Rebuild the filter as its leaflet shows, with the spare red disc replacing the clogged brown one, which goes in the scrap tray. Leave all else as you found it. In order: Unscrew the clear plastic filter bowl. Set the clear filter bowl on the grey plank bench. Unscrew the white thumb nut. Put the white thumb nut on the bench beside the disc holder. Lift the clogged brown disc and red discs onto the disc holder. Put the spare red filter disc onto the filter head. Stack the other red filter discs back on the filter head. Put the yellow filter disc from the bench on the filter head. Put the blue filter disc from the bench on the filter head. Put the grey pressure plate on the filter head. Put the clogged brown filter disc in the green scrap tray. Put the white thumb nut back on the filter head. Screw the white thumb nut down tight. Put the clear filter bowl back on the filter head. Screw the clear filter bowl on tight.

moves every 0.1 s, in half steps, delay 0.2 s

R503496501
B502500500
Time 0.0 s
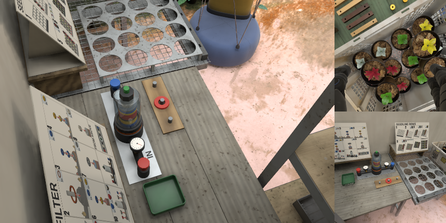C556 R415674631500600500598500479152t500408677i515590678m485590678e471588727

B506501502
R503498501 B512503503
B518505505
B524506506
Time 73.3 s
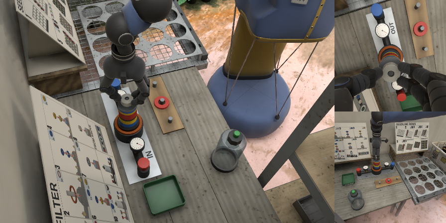C556 R479696394500600500598500522027t500474676i515523677m485524677e519582501

R505492504498398501500
R505492504498400501500e521490485
R505492504499400498500e503502489
R505492504499400498500e495508494
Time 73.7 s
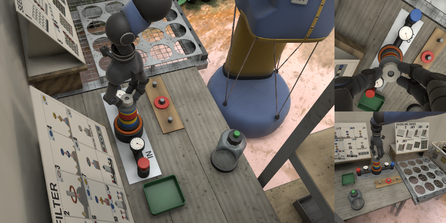C556 R479696394500600500555500583027t500474676i515523677m485524677e527577499

R505492504498402501500e495508494
R505492504498402501500e495508491
R505492504500402500500e495508489
R503492505500400500500e495508489
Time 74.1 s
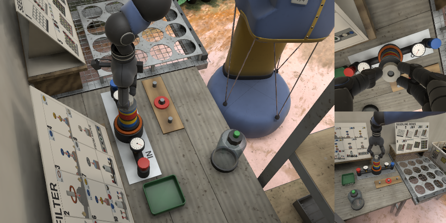C556 R480696394500600500486500599027t500474676i515523677m485523677e527577499

R503492505500400500500e495508491
R502492504500400500500e495508491
R502496504500402500500e495510489
R502498504500402500500e495510489
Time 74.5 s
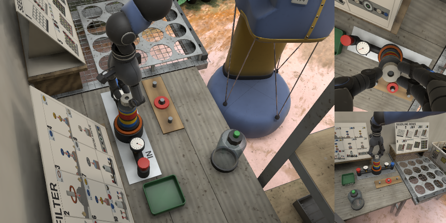C556 R480695394500600500423500564027t500474676i515523677m485524677e527576499

R502496504500420500500e495508491
R502490504500458500500
R502488504
hold
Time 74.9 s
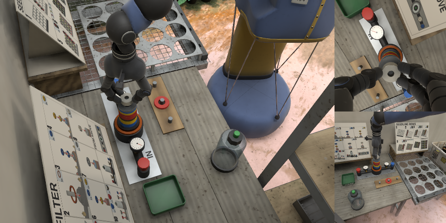C556 R480695394500600500400500507027t500474676i515523677m485524677e527576499

hold
Rt500513496i500494499m500492498
Rt500514495i500493498m500491497
R501490502500508500500e484516495
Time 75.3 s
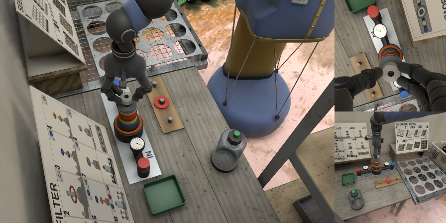C556 R480694394500600500400500506027t500474676i515523677m485524678e528576499

R501478502500522500500e469524500
R506470499500534500500t500512496i500493498m500492497e459530503
R520468494500538500500t500510497i500495498m500493497e459534499
R541476483500538500500t500511497i500493498m500492497e459540490
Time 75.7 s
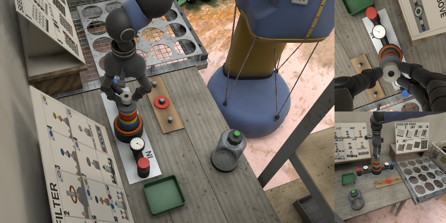C556 R480692394500600500401500517027t500475676i515524677m485524678e522579502

R565486473502538499500t500513496i500492498m500490497e466540477
R579498466502538499500i500491498e481532467
R583510464503538501500e494526462
R580522468501540502500i500491497e496526462
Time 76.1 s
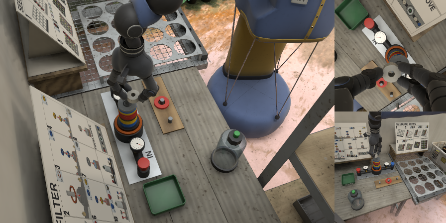C556 R490688390501600500410501543027t500475676i515525677m485525677e516585500

R577536470500540500500
R568550474499538498500
R556562478499538498500
R547570483499538498500
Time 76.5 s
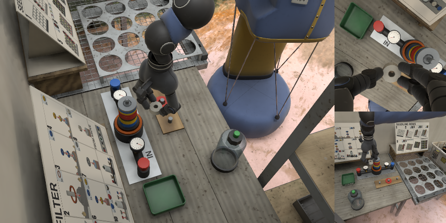C556 R506695383499600500426499567027t500475676i515524677m485525677e515590493

R539576484499538498500
R530580489497538499500
R523582493497538499500
R519584497500538500500
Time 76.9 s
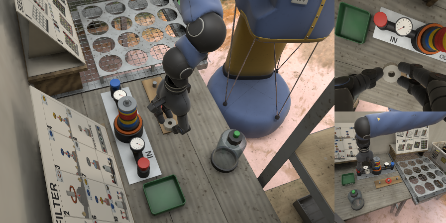C556 R515711378500600501448499585027t500475676i515524677m485525677e510599487

R513586498500538500500e468564473
R508582498497534499500
R504574503497528499500
R504556503498520501500
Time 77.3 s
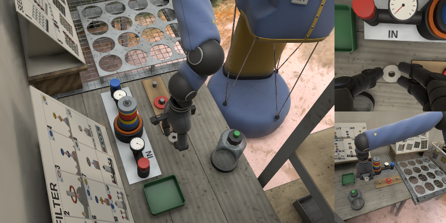C556 R518730377500600501474499596027t500475676i515524677m485525677e504611482

R504532503500510500500
R504512503t500511496i500492497m500491497
Rt500508497i500494498m500493498
R501498502t500509497m500492498
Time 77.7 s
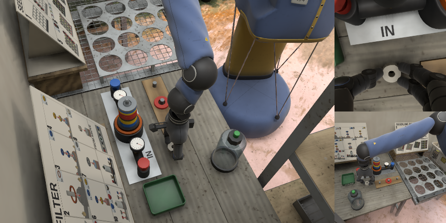C556 R518741377500600501486499599027t500475676i515524677m485525677e502615480

Rt500509498m500493498
hold
Rt500505498i500497499m500496499
R501498502498504501500t500500499i500499500m500499500
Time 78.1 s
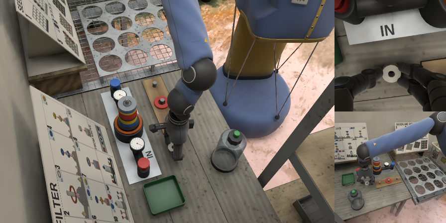C556 R518741377500600500485500599027t500475676i515524677m485525677e502615480

Rt500499500i500501500m500501500
Rt500498500i500503500m500503500
R501490502500508500500t500497500i500504500m500504500
R501474502500524500500t500492500i500508500m500508500
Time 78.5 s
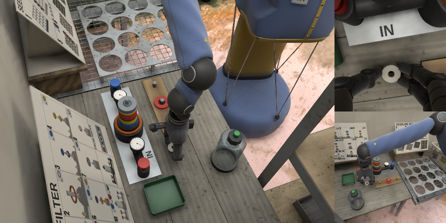C556 R518741377500600500487500599031t500473676i515526677m485526677e502615481

R501450502500536500500t500484500i500515500m500515500
R502424504500538500500t500484501i500516501m500515501
R502408504500538500500t500489500e505480511
R497400504500538500500m500506500e509476509
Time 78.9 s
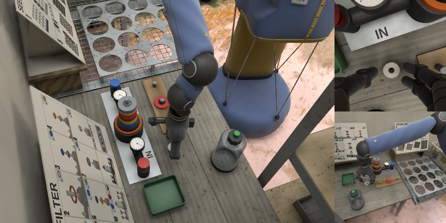C556 R518732377500600500509500600059t500458677i515539678m485540678e502613483

R494402505503540501500e522462509
R489400505503540501500i500501500e536446509
R485402510501538502500e533450512
R474404515501538502500e535446516
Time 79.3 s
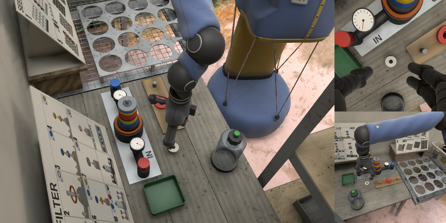C556 R517712378500600500537500593069t500453676i515545678m485546678e505604488

R461420520502538499500e526458516
R446442526502538499500e509476518
R430470534501538502500e500486522
R419486539501538502500e490496525
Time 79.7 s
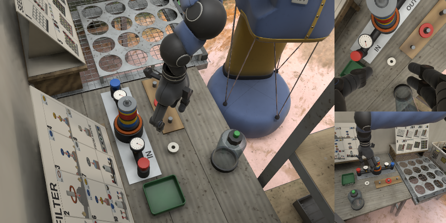C556 R508695382501600500562500579069t500453676i515545678m485546678e509595494

R416492543501540502500e490498523
R416496543501538502500e490498521
R423500539501538502500e486506516
R436506533501538502500e480516510
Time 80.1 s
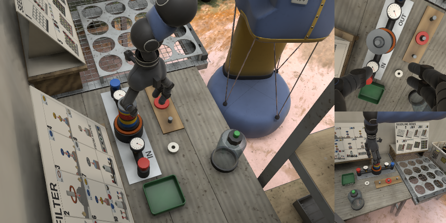C556 R490694390500600500582500558069t500453676i515545678m485546678e507593501

R456524523501534502500e487512502
R480544513501524502500e488516495
R496562506501514502500e479530490
R502572504e472540490
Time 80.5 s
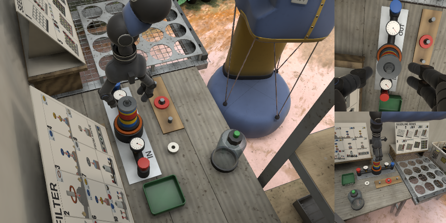C556 R480699394500600500593500537069t500453676i515545678m485546678e504595503

R501566502e473538491
R503550501e478532493
R504530503e486524494
R504510503e493514495
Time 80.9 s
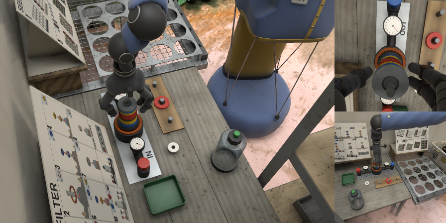C556 R480714394500600501594500534069t500453676i515545678m485546678e499602502

Re495508496
hold
hold
R500498500500498500500t500508500i500492500m500493500
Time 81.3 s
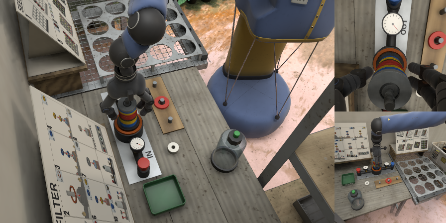C556 R480715395500600500594500535069t500453676i515545678m485546678e499602502

R500498500500496500500t500512500i500488500m500488500
Rt500512500i500488500m500488500
Rt500501500i500499500m500499500
Rt500503499i500499499m500500499
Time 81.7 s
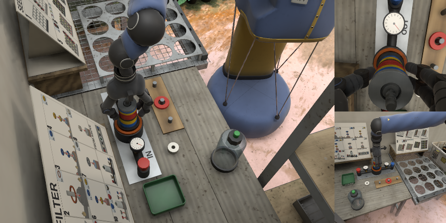C556 R480716394500600501593500536051t500462677i515536678m485536678e499602502

R504494503t500508498i500495498m500497499
R503486501t500511497i500492498m500493499
R503474501m500494499
R504456503t500512498i500491499m500492499
R504438503
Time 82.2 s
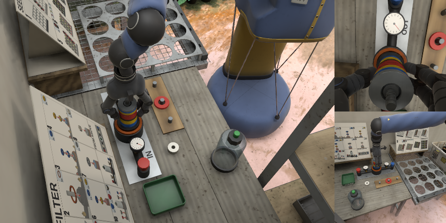C556 R479714394500600500593500536050t500463676i515536678m485535677e499602502

R504420503m500493499
R503414501t500512497i500491498
R503422501
R502438504500500500500
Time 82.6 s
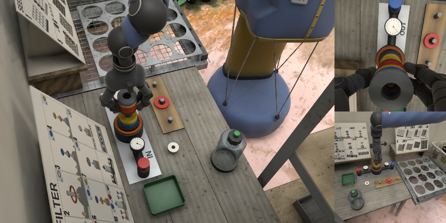C556 R480701394500600500593500536049t500463677i515535678m485535678e505595503

R506458504
R516474505
R535484511
R555486519
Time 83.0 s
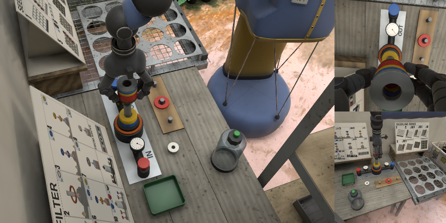C556 R481690394500600500593500536049t500464676i515535678m485535678e508590504

R575488524
R588490527
R593492529
R592494529
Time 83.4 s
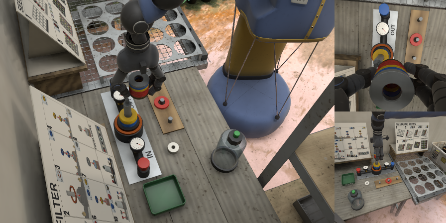C556 R493689398499600500593501536049t500464676i515535678m485535678e508588510

R581496526
R566496520
R546496515
R528496510
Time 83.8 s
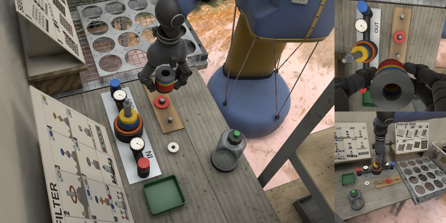C556 R510688404499600500593501536049t500464676i515535678m485535678e507586515

R514496506
hold
hold
hold
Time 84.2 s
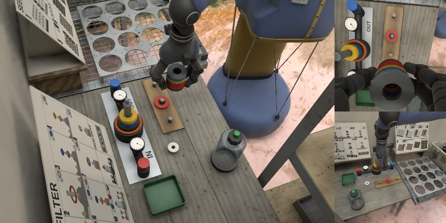C556 R515688405500600500593500536049t500464676i515535678m485535678e507586516

R504508503
R504522503
R501544502
R499564503
